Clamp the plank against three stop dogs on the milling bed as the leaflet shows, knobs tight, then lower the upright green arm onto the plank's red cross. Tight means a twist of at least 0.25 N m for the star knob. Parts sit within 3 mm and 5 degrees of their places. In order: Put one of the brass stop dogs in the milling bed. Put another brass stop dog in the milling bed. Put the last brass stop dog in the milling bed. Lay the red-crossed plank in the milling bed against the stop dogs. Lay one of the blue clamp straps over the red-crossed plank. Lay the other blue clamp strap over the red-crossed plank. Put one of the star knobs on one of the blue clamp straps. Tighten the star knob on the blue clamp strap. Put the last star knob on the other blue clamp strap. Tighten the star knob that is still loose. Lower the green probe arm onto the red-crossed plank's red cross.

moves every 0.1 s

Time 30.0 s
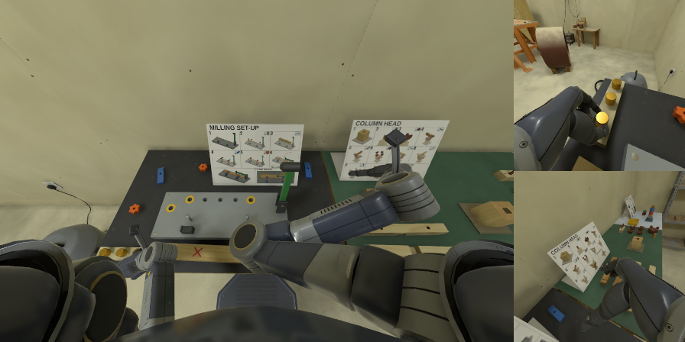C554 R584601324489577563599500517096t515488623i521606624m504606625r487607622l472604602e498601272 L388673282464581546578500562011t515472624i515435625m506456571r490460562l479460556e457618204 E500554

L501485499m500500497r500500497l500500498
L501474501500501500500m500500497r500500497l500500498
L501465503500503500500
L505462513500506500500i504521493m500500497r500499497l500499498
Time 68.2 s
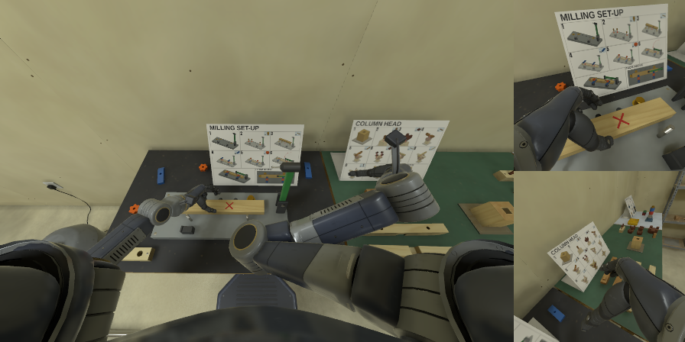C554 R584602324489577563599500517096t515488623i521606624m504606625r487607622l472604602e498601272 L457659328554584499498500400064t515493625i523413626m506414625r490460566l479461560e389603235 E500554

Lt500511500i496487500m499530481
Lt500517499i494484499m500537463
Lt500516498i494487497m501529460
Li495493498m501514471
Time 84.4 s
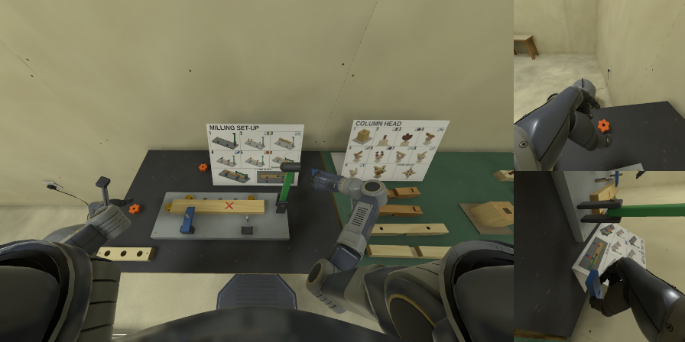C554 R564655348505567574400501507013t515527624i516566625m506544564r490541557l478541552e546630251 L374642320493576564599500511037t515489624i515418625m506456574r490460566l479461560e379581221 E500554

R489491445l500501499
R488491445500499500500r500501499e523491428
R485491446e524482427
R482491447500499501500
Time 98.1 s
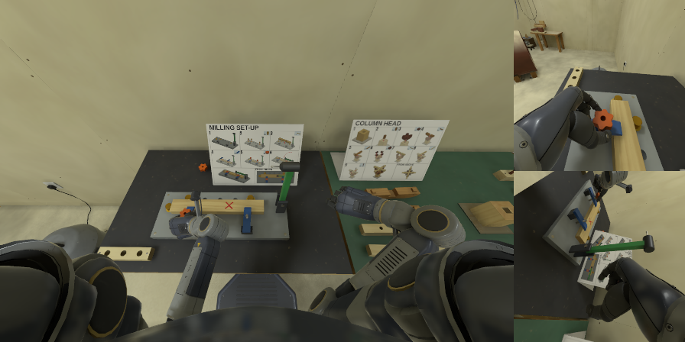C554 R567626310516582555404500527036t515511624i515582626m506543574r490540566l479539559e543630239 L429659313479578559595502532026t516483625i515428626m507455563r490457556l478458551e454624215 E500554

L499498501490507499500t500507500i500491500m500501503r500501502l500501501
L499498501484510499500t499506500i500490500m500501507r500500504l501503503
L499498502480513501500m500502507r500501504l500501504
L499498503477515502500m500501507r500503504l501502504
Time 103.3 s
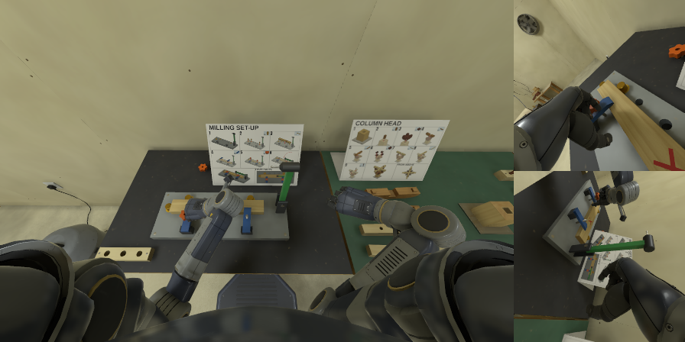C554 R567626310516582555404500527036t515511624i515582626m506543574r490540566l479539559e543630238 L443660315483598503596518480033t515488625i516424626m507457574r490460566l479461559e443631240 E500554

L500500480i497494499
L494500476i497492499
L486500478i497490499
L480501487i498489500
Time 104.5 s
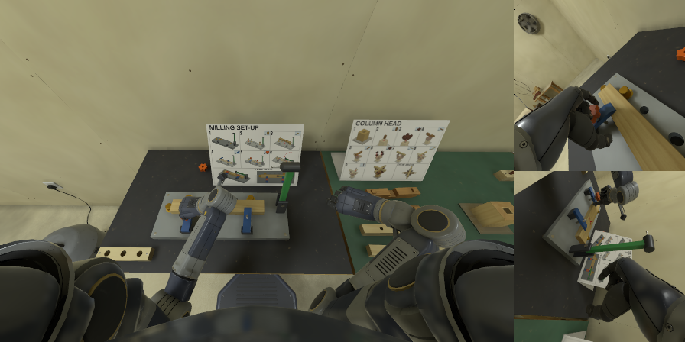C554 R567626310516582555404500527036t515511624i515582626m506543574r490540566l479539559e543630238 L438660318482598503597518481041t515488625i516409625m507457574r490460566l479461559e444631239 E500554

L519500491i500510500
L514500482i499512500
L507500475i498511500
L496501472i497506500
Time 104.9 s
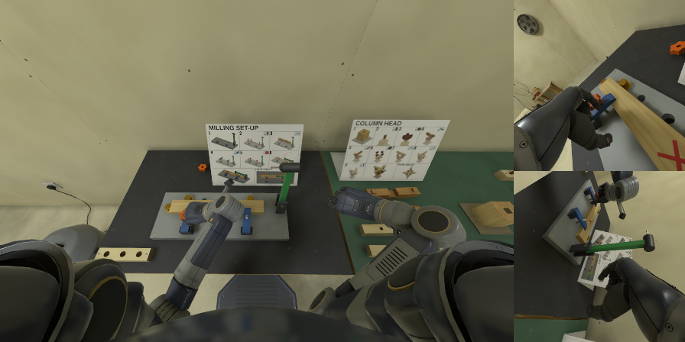C554 R567627309515582555404500527036t515511624i515582626m506543574r490540566l479539559e543630238 L443660311482598504596518480033t515488625i517425625m507457574r490460566l479461559e443630235 E500554

L486500476i497499500
L479501486i497495500
L477501497i497492500
L479501508i498490500
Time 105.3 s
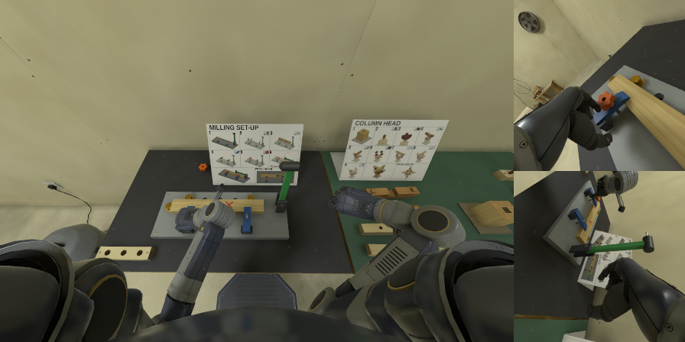C554 R567626310516582556404500527036t515511624i515582626m506543574r490540566l479539559e543630239 L436661308483598503597518481033t515488625i514425625m507457574r490460566l479461559e446629228 E500554

L484501517i499489500
L493500523i500492500
L502499523i501498500
L512499518i502502501
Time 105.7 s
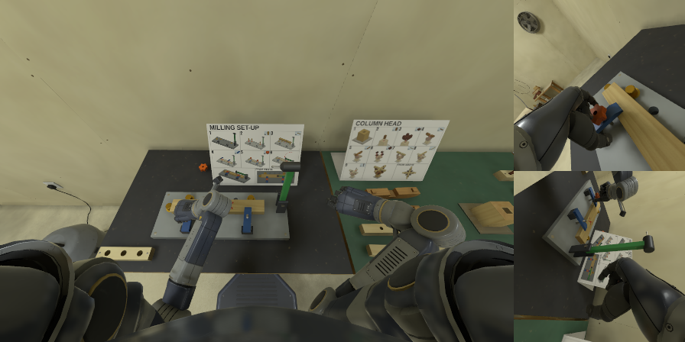C554 R567626310516582555404500527036t515511624i515582626m506543574r490540566l479539559e544630239 L434661315483598503597518481039t515488625i512411625m507457574r490460566l479461559e446630235 E500554

L518499511i503505501
L520499500i503508501
L520500492i502510500
L519500494i500512500
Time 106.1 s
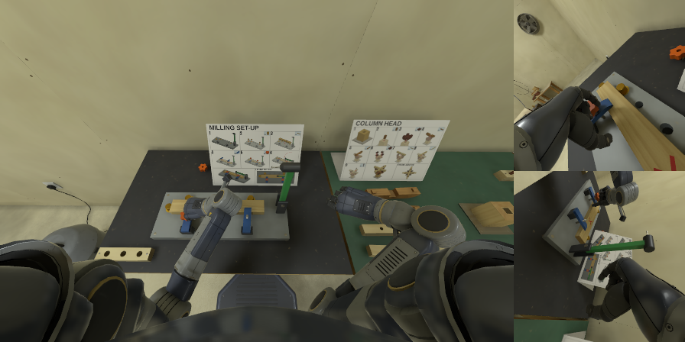C554 R567626310516582555404500527036t515511624i515582626m506543574r490540566l479539559e543630238 L442661317483598504596518480040t515488625i518411626m507457574r490460566l479461559e444631240 E500554

L515500500i499511500
L498500509i498505500
L481500514i499499500
L471500507i499496500
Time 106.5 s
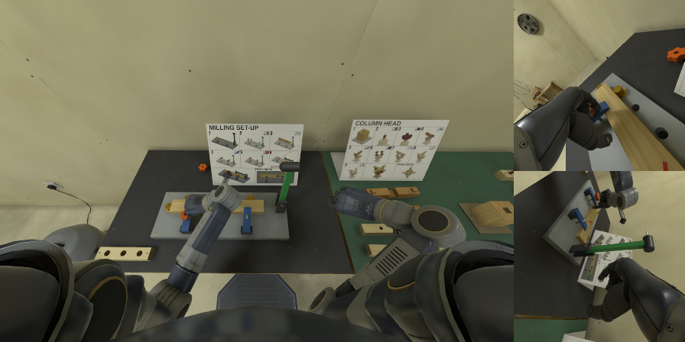C554 R567626310516582555404500527036t515511624i515582626m506543574r490540566l479539559e543630238 L440661321483598503597518481035t515488625i515421625m507457574r490460566l479461559e443631244 E500554

L469499497
L474499484
L481499476
L490499482
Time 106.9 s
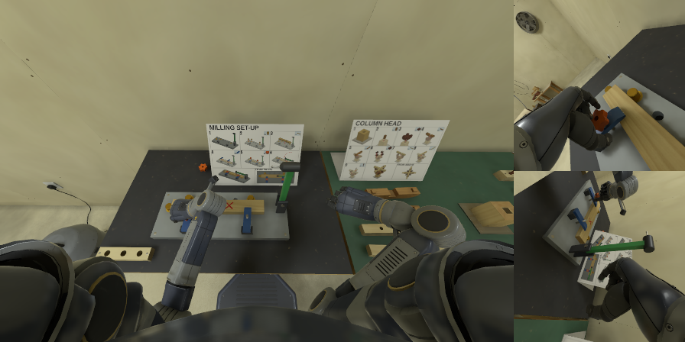C554 R567626310516582555404500527036t515511624i515582626m506543574r490540566l479539559e543630239 L430661314483598503597517481036t515488625i515418625m507457574r490460566l479461559e446630234 E500554

L497500493
hold
hold
hold
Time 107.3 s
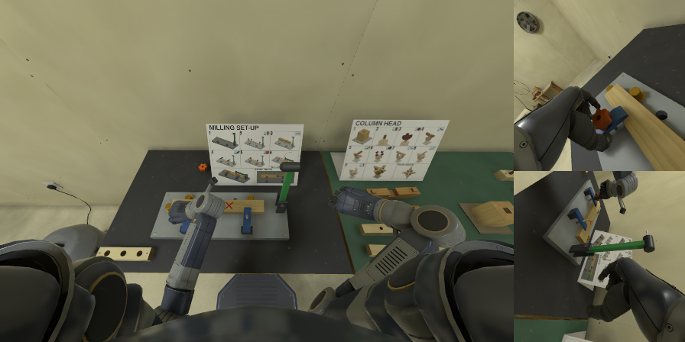C554 R567626310516582555404500527036t515511624i515582626m506543574r490540566l479539559e543630238 L429661314483598503597518481036t515488625i515418625m507457574r490460566l479461559e446630231 E500554

hold
hold
L500500498
hold
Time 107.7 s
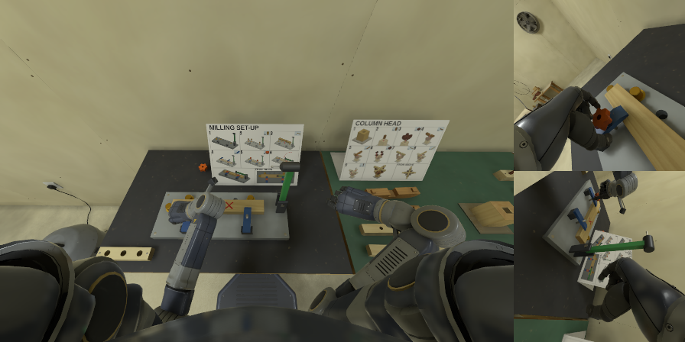C554 R567626310516582555404500527036t515511624i515582626m506543574r490540566l479539559e543630239 L429661314483598503597518481036t515488625i515418625m507457574r490460566l479461559e446630232 E500554

hold
L500499499500504499500t500497500i500503500
L499499499500509497500t500495500i500505500e508497487
L499498499499514496500
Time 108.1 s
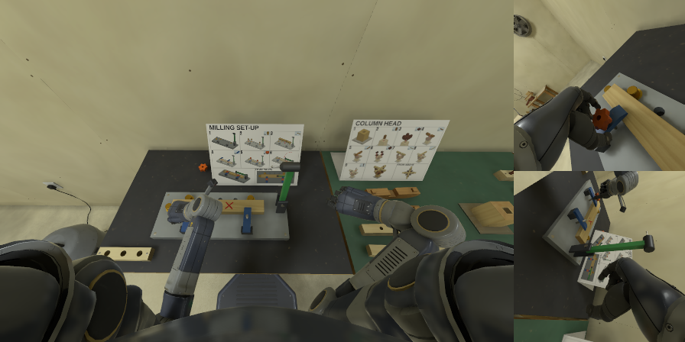C554 R567626310516582555404500527036t515511624i515582626m506543574r490540566l479539559e543630238 L429661314486599504595515472031t515485625i515421625m507457574r490460566l479461559e448629228 E500554

L499498499499518495500t500496500i500505500
L499498499498521495500t500496500i500505500
L499498500497522495500i500505500
L499497500497521495500t500496500i500505500
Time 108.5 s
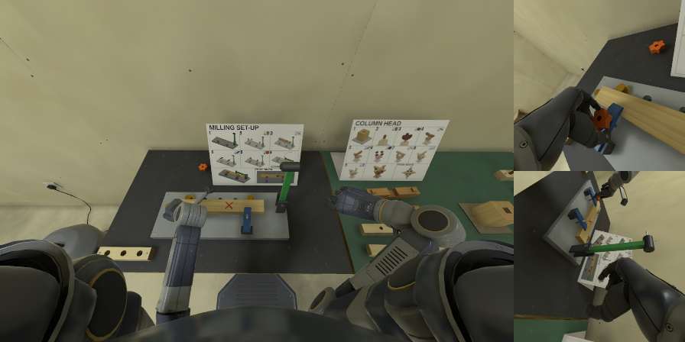C554 R567626310516582555404500527036t515511624i515582626m506543574r490540566l479539559e543630239 L429660314495600503582506443025t515481625i515426626m507457574r490460566l479461559e452627221 E500554

L499497500498520496500t500496500i500499500
L499498500498516497500t500495500
L500499499498511498500t500495499i500505499
Lt500487497i501516497m500500498r500499498l500499498
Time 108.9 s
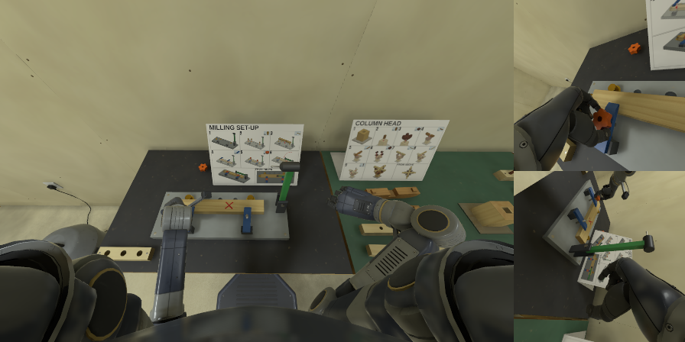C554 R567626310516582555404500527036t515511624i515582626m506543574r490540566l479539559e543630239 L429660314499600500569500427023t516479625i515426625m507457574r490460566l479461559e453626218 E500554

L499499499500503499500t501478494i503524494m500500497r500500497l500500497
L499499499500509500500t501477493i503525493m500500497l501500497
L500499499500516500500t501475493i503525493m500500497r500500497l501500497
L500499499501520500500i503524493m500500497r500500497
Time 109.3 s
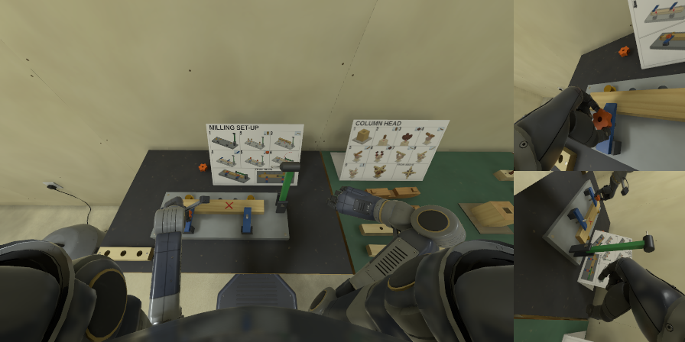C554 R567626310516582555404500527036t515511624i515582626m506543574r490540566l479539559e543630238 L429660314500600500554500416020t517478624i514429625m507457570r490460562l479461556e454625216 E500554

L500499499501521500500m500500497l500500498
L500499499500521500500m500500497r500500497l500500498
L500499499500520500500
L500499499500520500500t499476493m500500497r500499497l500499498
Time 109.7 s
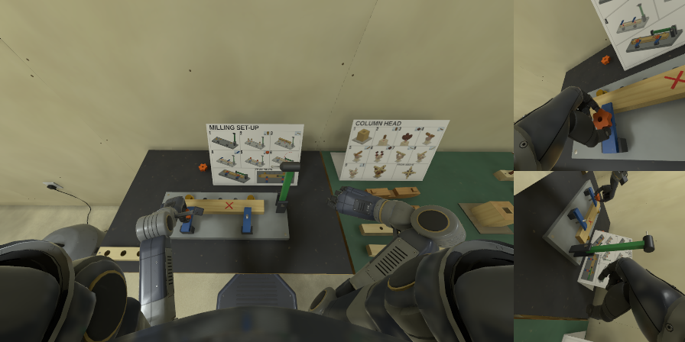C554 R567626310516582555404500527036t515511624i515582626m506543574r490540566l479539559e543630239 L429660314500600500530500405020t517477624i514429625m507457567r490460559l479461554e454624215 E500554

L500499499500521500500
L500499499500521500500t498476493m500500497l500499498
L500499499500521500500t497476493m500499498r499499498l500499499
L501499499500521500500
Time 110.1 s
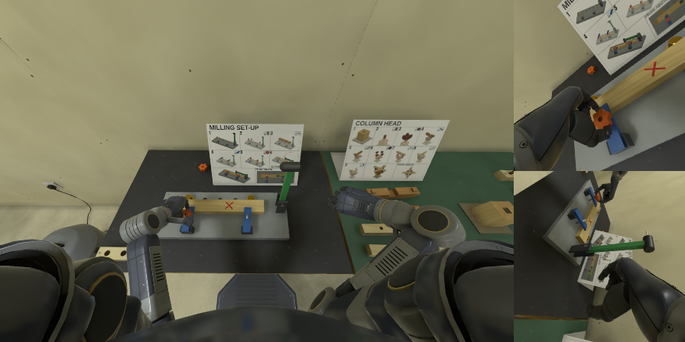C554 R567626310516582555404500527036t515511624i515582626m506543574r490540566l479539559e543630239 L429660314500600500495500400020t519477624i514429625m507456564r490459557l478459551e453626218 E500554

L501499499500521500500
L501499499500521500500t495476493i505525493m500499499r500498499l500499499
L501499499500520500500
L501499499500513500500t492476493
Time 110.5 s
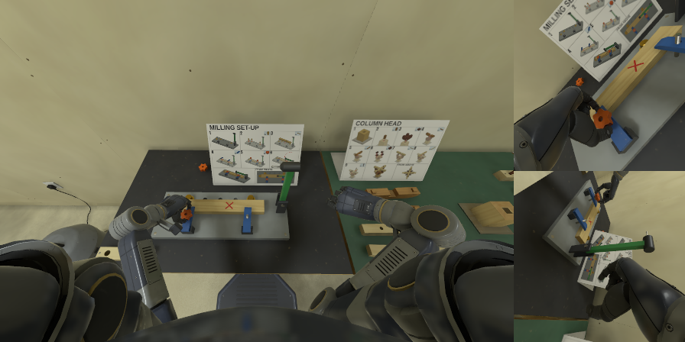C554 R567626310516582555404500527036t515511624i515582626m506543574r490540566l479539559e544630238 L429660314500600500468500405020t522477624i515429625m507455563r490457556l478458551e452628224 E500554

hold
L501499498500502500500t490477493i504525492
hold
L501499499
L501499499500503500500t489477493
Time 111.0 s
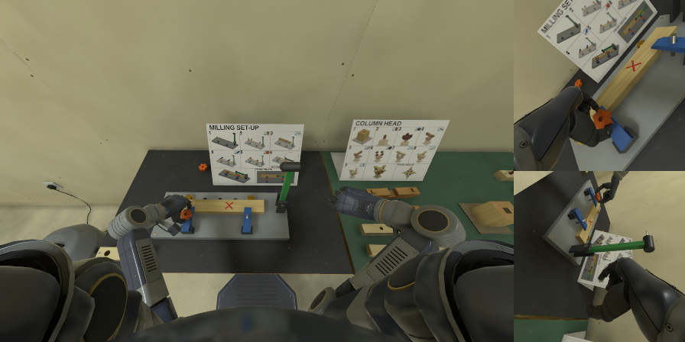C554 R567626310516582555404500527036t515511624i515582626m506543574r490540566l479539559e543630238 L429660314500600500466500406020t521477624i514429625m507455563r490457556l478458550e451628225 E500554

L501499499500508500500
L501499499500513500500
L501499499500515500500t488477493i505526492
L501499499500514500500
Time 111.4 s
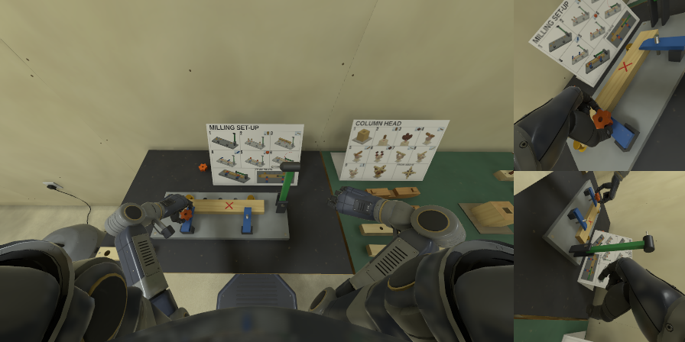C554 R567626310516582555404500527036t515511624i515582626m506543574r490540566l479539559e544630238 L429660314500600500453500412021t521477624i514429625m507455563r490457556l478458550e451629229 E500554

Lt486476493
L500499499500504500500
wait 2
Lt495483496i504520495
L500500499t496494499i502507499
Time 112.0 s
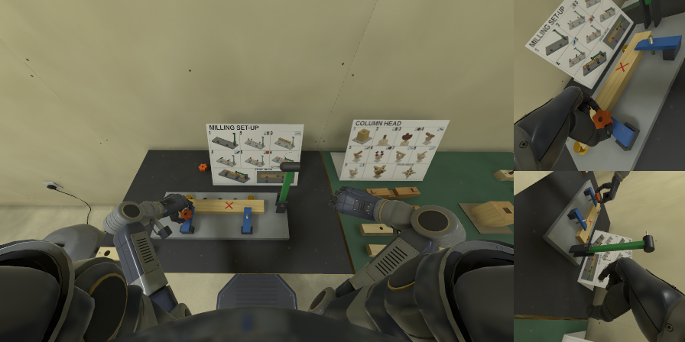C554 R567626310516582555404500527036t515511624i515582626m506543574r490540566l479539559e543630238 L429660314500600500448500415021t522477625i514429625m507455563r490457556l478458550e450630231 E500554

Lt500501500i500499500
Lt499502500i500498500
L501499498t498503500i500497500
L500497499t499504500i500496500
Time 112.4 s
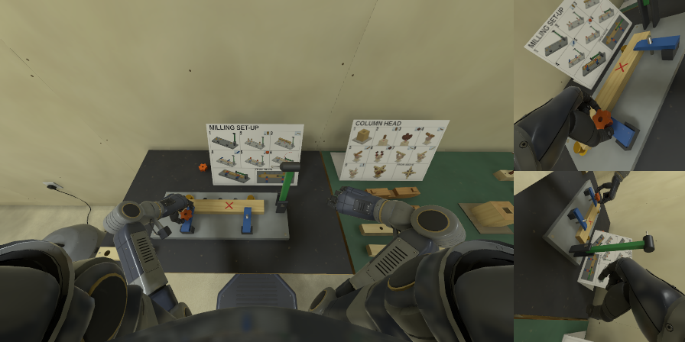C554 R567626310516582555404500527036t515511624i515582626m506543574r490540566l479539559e543630238 L429660314500600500447500415024t522479625i514426626m507455563r490457556l478458550e450630232 E500554

L500488499500499499500t496512500i501488500m500501505r500502504l500502504
L499479503499496498500t495511500m500502507r500501504l500501503
L498479519497487495500i501493500m500501508r500502507l501502506
L497483536496478491500t496503500m499500506r500500504l501501502
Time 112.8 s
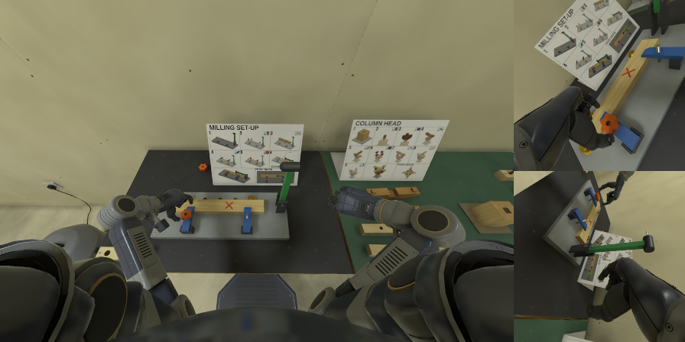C554 R567626310516582555404500527036t515511624i515582626m506543574r490540566l479539559e543630239 L429654316502600499451500413039t518490625i515415626m507456568r490458559l478459553e449630238 E500554

L497489546496473488500m499500505r500500504l501502503
L497494550497471487500r500500502l501501503
L497498550499470487500m500500502r500500502
L497499549500470487500r500500502
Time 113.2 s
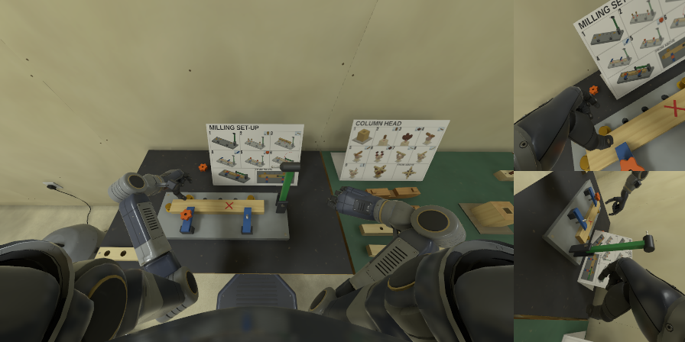C554 R567626310516582555404500527036t515511624i515582626m506543574r490540566l479539559e543630238 L429650337522598498491500400041t515492625i515415626m506457574r490459564l479462558e447631252 E500554

L497500548502470487500l500500501
L497501548504470488500r500501501
L497503548505470488500r500501501
L498506548507470488500
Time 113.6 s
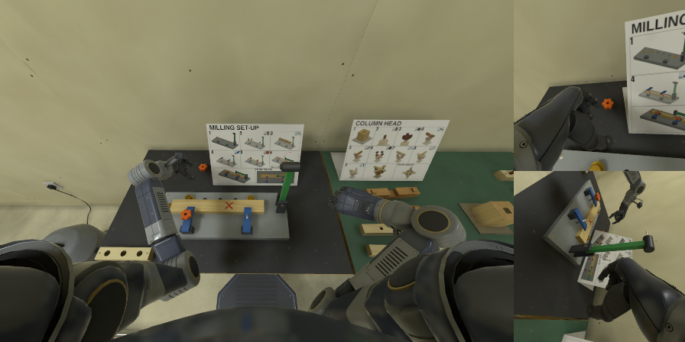C554 R567626310516582555404500527036t515511624i515582626m506543574r490540566l479539559e543630238 L428650362540590517541499409041t515492625i515415626m506456574r490459566l479462559e447629262 E500554

L498514545508469490500
L499522540509469491500
L499532530510470491500
L500539520510473493500
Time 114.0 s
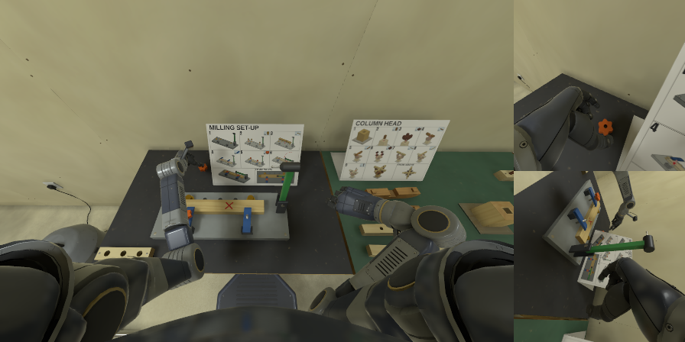C554 R567626310516582555404500527036t515511624i515582626m506543574r490540566l479539559e543630238 L428659381539580546577499436041t515492625i515415626m506456574r490460566l479462559e450628266 E500554

L501535509508480496500
L502526502506487498500
L501515498
L500505498501498500500
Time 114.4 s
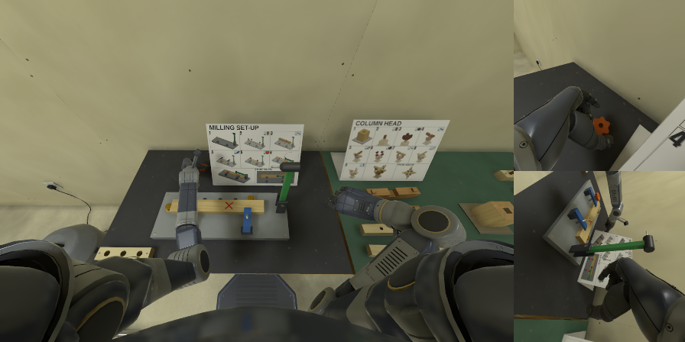C554 R567626310516582555404500527036t515511624i515582626m506543574r490540566l479539559e543630238 L428670385531574560588500453041t515492625i515415626m506456574r490460566l479462559e453628265 E500554

L499500498
hold
L500500499t500498500i500503500
L501505499i500504500
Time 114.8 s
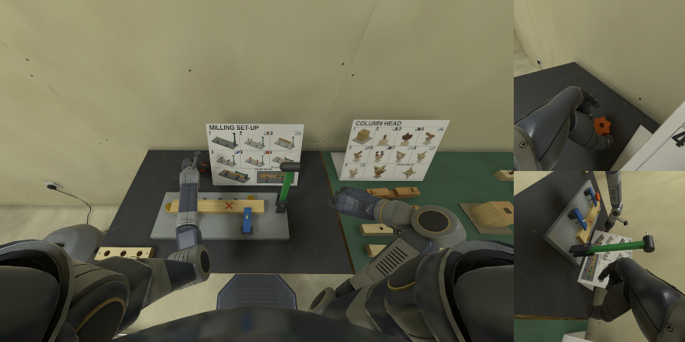C554 R567626310516582555404500527036t515511624i515582626m506543574r490540566l479539559e543630238 L428671385531574560589500454041t515491625i515415626m506456574r490460566l479462559e454628265 E500554

L502510499i500504500
L502513499500501499500t500498500i500504500
L501514499i500504500
L500511499t500498500i500505500
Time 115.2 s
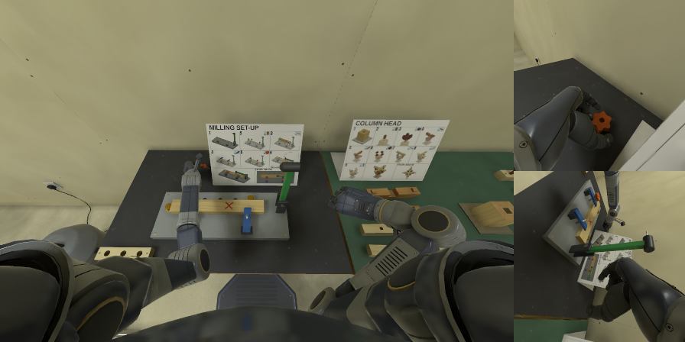C554 R567626310516582555404500527036t515511624i515582626m506543574r490540566l479539559e543630238 L429676385532573560588500453036t515489625i515420626m506456574r490460566l479462559e454628266 E500554

L499506499t500497500i500505500
L499502499t500497500i500506500
Lt500497500i500506500
Lt500496500i500506500
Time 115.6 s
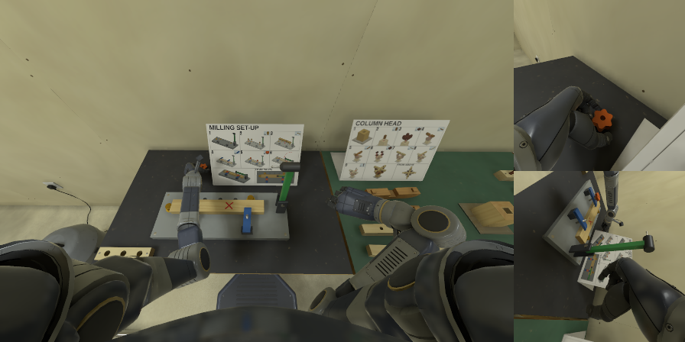C554 R567626310516582555404500527036t515511624i515582626m506543574r490540566l479539559e543630238 L429678385532573560588500453031t515486625i515426626m506456574r490460566l479462559e454627266 E500554

Lt500495500i500506500
Lt500495500i500506500
Lt500495500i500507500
Lt500496499i500505499l500499500
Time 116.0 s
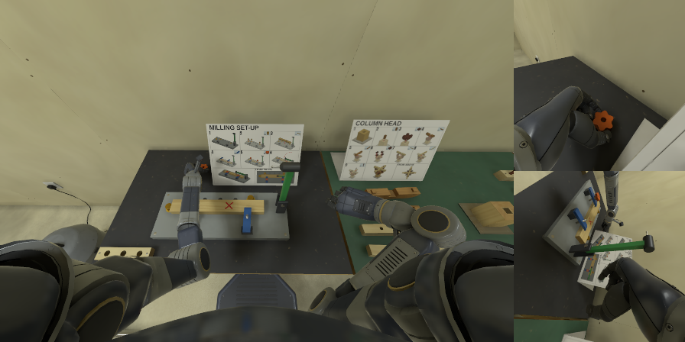C554 R567626310516582555404500527036t515511624i515582626m506543574r490540566l479539559e543630238 L429678385532573560588500453024t515483625i515431626m506456574r490460566l479462559e454627266 E500554

Lt500490498i501510497m500500498r500500498l500499499
Lt501484497i502514496m500500497r500500497l501500497
Lt501483497i502514496l501500497
Lt501483497i502515496m500500497r500500497
Lm500500497r500500497l501500497
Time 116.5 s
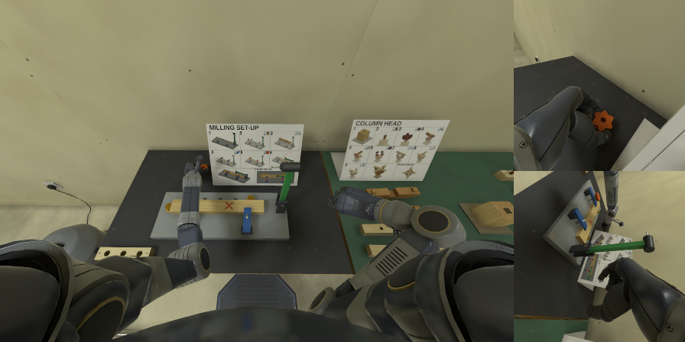C554 R567626310516582555404500527036t515511624i515582626m506543574r490540566l479539559e543630238 L429678385532573560588500453023t515482624i515432626m506456571r490460563l479461556e454627266 E500554

Lt502483497m500500497
Lm500500497r500500497
Lm500500497r500500497l500500498
L499499499
Lm500500497r500499498l500499498
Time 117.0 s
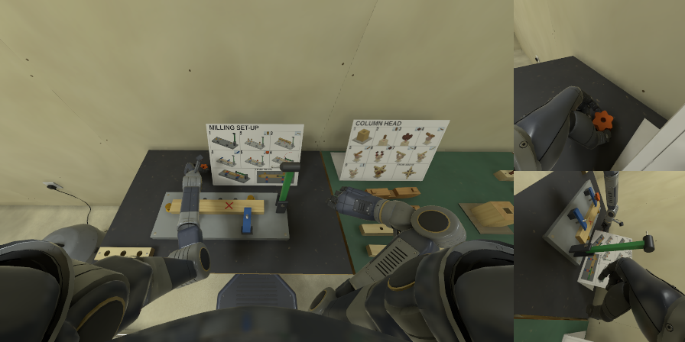C554 R567626310516582555404500527036t515511624i515582626m506543574r490540566l479539559e543630238 L429678385532573560588500453023t515482625i515432626m506456567r490460559l479461553e454627266 E500554

hold
L500493499
L500482499m500499498r499499499l500499499
L500467498500501500500
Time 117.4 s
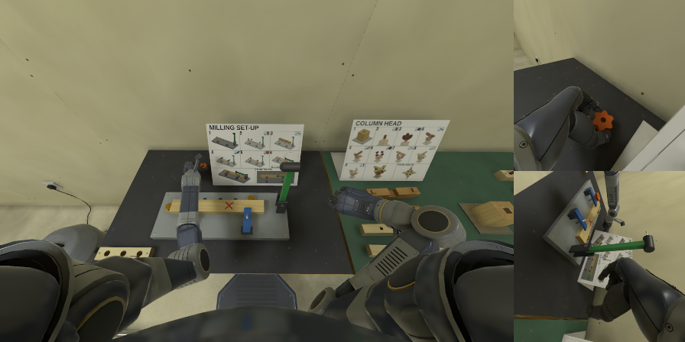C554 R567626310516582555404500527036t515511624i515582626m506543574r490540566l479539559e543630238 L428675385532573560589500454023t515482625i515432626m506456564r490459558l479460552e454628265 E500554

L501453495500502500500
L501446489500503500500t501484497r500499499l500499500
L502444482500504500500
L502453470500504500500
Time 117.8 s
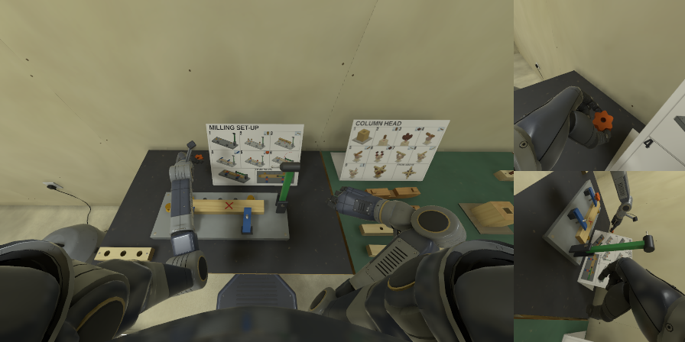C554 R567626310516582555404500527036t515511624i515582626m506543574r490540566l479539559e543630238 L429652380534573559587500450023t515482624i515432626m506455563r490458557l478459551e452629261 E500554

L504469456500504500500
L509484447500504500500
L517493444500504500500
L526499446500503500500
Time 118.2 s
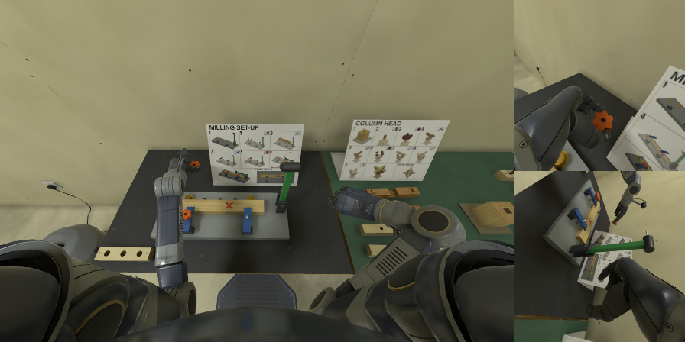C554 R567626310516582555404500527036t515511624i515582626m506543574r490540566l479539559e543630238 L432643362536573557584500446023t515482624i515432626m506455563r490458556l478458551e447631241 E500554

L534501450500503500500
L539501454500504500500
L543501458500504499500
L547501461499504499500
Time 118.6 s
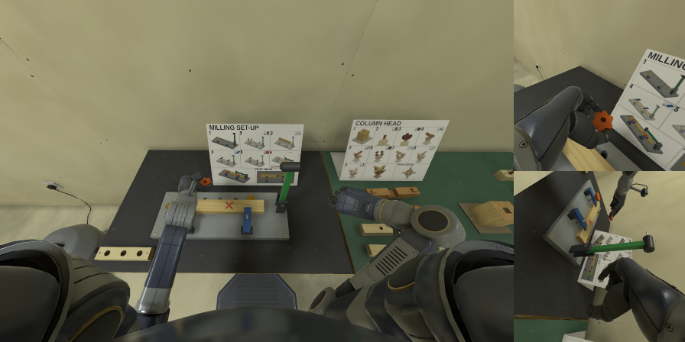C554 R567626310516582555404500527036t515511624i515582626m506543574r490540566l479539559e543630239 L447643341539574556581501442023t515482624i515432626m506455563r490458556l478458551e437626219 E500554

L550500464499504500500
L551501466500503500500e482491490
L551502467500503500500e484495497
L550505468500504500500e489499503
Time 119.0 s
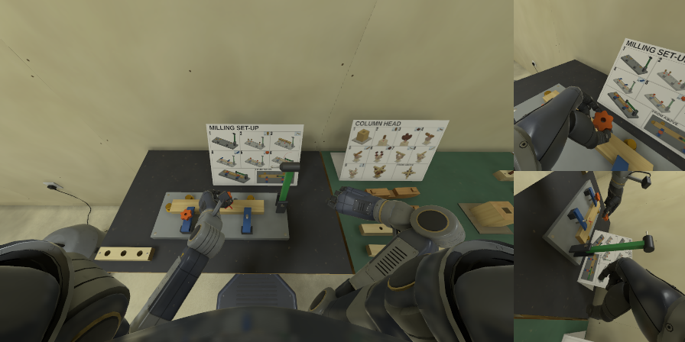C554 R567627310516582555404500527036t515511624i515582626m506543574r490540566l479539559e543630238 L471644323542574553578500438023t515482624i515432626m506455563r490458556l478458551e429622214 E500554

L548510469500504499500e492503509
L539514475500503499500e495503509
L523518485500502500500
L509517494
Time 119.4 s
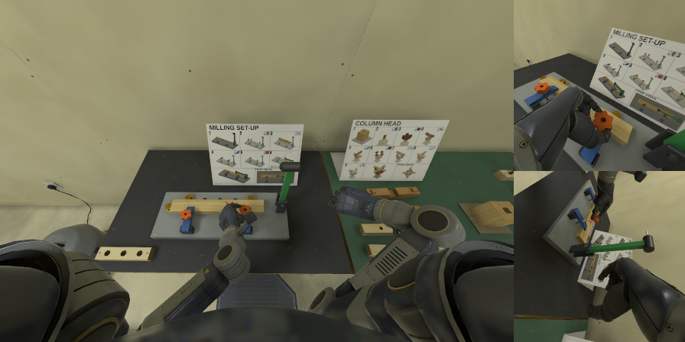C554 R567626310516582555404500527036t515511624i515582626m506543574r490540566l479539559e543630239 L487648313544573552576500435023t515482624i515432626m506455563r490458556l478458551e427623218 E500554

L503508498
hold
hold
L498504500501500499500
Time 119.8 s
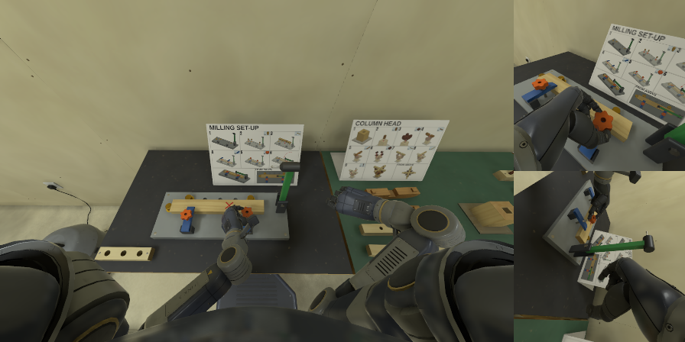C554 R567627310516582555404500527036t515511624i515582626m506543574r490540566l479539559e543630238 L488652313544574551576500434023t515482624i515432626m506455563r490458556l478458551e427623218 E500554

L497508501502500498500
L498509500
L499509499
L499508499
